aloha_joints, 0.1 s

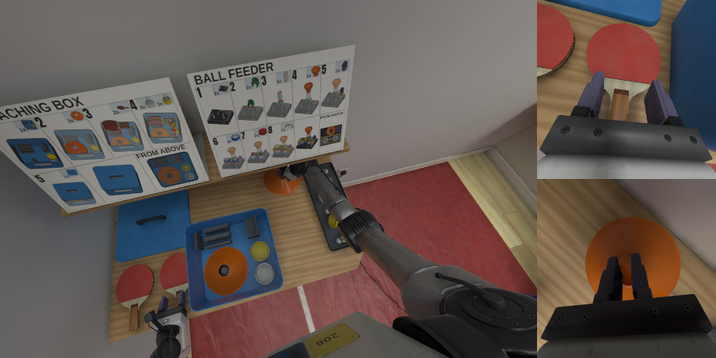R joints 22 12 -14 54 46 -49 125, 579 -227 883, 41 40 -82, 70 -72 0, 15. L joints -8 56 -72 92 -75 -50 -45, 230 361 873, 84 -7 -53, -8 -100 0, 56. Torso joints 618. Base. Head -21 67. Camera 215 -21 1743, 37 -14 -92, -35 -94 0
[-0.133, 0.983, -1.256, 1.613, -1.305, -0.881, -0.781, 0.60, 0.380, 0.214, -0.238, 0.937, 0.808, -0.862, 2.181, 0.16, 0.618, 0.000, 0.000, 0.000, -0.359, 1.162]

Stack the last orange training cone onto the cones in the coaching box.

[-0.133, 0.984, -1.256, 1.613, -1.305, -0.881, -0.781, 0.60, 0.398, 0.199, -0.235, 0.865, 0.829, -0.826, 2.131, 0.16, 0.618, 0.000, 0.000, 0.000, -0.359, 1.162]
